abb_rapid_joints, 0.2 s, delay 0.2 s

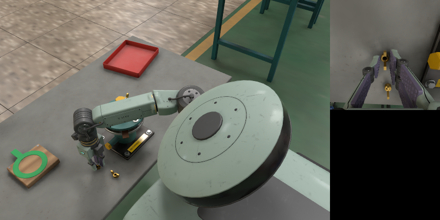R joints 64 109 -87 120 -72 83 45, 636 -12 30, 0 -1 -100, 18 -98 1, 20. Torso joints 591. Base. Camera -15 302 1004, 48 -52 -71, -74 -67 0
MoveAbsJ [63.8,109.2,-87.1,120.4,-72.1,83.1,45.4], vmax, fine, tool0;
g_MoveTo 20.0;
Set_torso [591.1];
Set_base [0.0,0.0,0.0];

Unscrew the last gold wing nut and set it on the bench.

MoveAbsJ [64.4,108.5,-82.5,118.7,-70.4,87.8,46.5], vmax, fine, tool0;
Set_torso [592.2];
Set_base [0.0,-0.1,0.0];
